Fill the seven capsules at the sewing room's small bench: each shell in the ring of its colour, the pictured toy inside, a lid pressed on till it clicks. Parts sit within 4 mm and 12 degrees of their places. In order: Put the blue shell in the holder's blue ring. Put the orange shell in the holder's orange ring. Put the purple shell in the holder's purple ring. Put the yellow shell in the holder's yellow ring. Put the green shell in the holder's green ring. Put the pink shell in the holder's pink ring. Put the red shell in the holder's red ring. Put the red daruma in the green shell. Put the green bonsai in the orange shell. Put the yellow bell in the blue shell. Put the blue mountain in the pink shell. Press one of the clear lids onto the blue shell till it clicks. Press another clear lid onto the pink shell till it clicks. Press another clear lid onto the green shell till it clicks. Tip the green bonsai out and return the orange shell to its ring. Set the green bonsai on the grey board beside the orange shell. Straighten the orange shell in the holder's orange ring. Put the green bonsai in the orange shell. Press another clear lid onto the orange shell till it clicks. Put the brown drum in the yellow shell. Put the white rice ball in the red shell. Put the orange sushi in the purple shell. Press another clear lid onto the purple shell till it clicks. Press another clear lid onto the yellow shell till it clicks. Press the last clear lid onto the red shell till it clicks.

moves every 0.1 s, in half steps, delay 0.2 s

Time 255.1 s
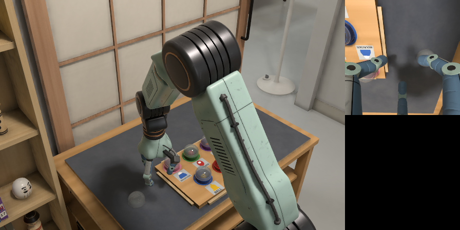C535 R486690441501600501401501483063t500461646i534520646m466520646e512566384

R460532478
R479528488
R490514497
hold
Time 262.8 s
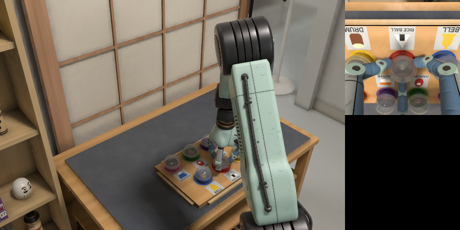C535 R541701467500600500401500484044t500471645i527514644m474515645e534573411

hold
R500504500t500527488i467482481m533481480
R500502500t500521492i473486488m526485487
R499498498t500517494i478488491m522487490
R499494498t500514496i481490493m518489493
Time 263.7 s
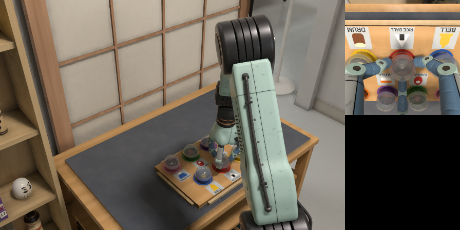C535 R541698467500600500401500483045t500470646i527515646m474515646e534572409

Ri488494496m511493496
Rt500509497m511494496
Rt500508497i489495496
R500502500t500507498i490495497m509495497
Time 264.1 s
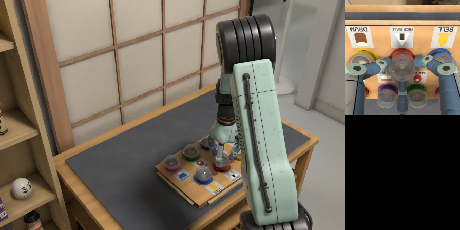C535 R541697467500600500401500483045t500469646i527515646m474515646e534571408

R500506500t500506498i492496497m508495497
R499512503t500505499i493497498m507496498
R499514503i494497498m506497498
R501510502t500504498
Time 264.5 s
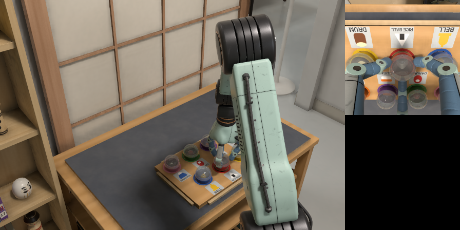C535 R541698467500600500401500483046t500469646i528515646m473515646e534571409

R500506500t500504498m505497498
R500506500t500504499i495498499
hold
Rt500504499m504497499
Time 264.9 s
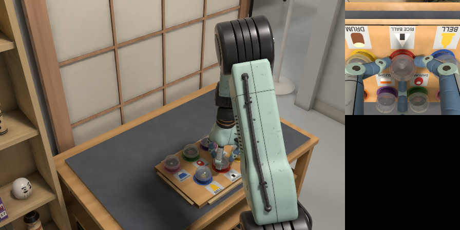C535 R541700468500600500401500483047t500469646i528515646m473515646e534572410

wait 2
Rt500502500i497499500m502499500
Rt500500501i500499500m501500500
Rt500498500i502501500m498501500
Rt500496500i504502500m496502500
Rt500492500i507505500m493504500
Rt500493500i505504500
hold
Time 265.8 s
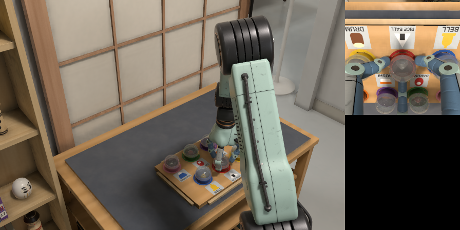C535 R541700468500600500401500483054t500465646i531516646m470517646e534572410

Rm498501500
hold
R500498500i500501500
R500492500
R500486500
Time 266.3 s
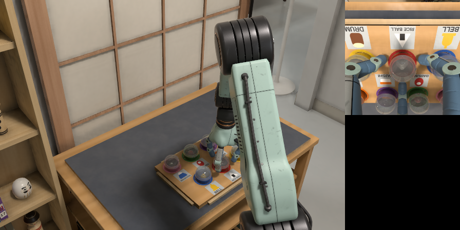C535 R541700468500600500401500483065t500459646i535520646m465520646e534572410

R500476500
R500466500
R503454497
R506442494
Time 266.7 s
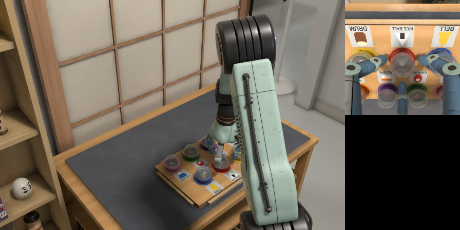C535 R541696468500600500401500483065t500459646i535520646m465520646e534571408

R512434485
R520430474
R527434467
R530442464
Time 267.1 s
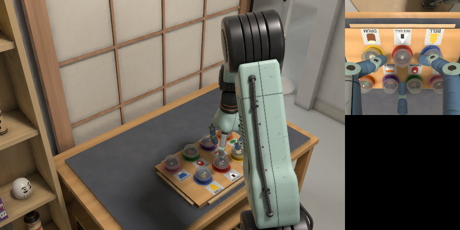C535 R543681464500600500401500483065t500459646i535520646m465520646e536564397

R529454467
R524466471499500498500
R516480480
R507490491
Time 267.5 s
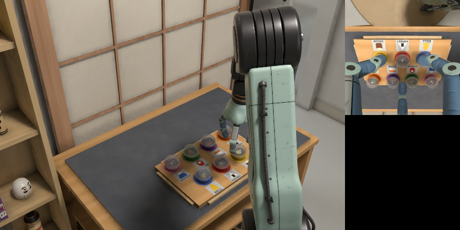C535 R549671457500600500401500483065t500459646i535520646m465520646e538559386

hold
hold
hold
hold
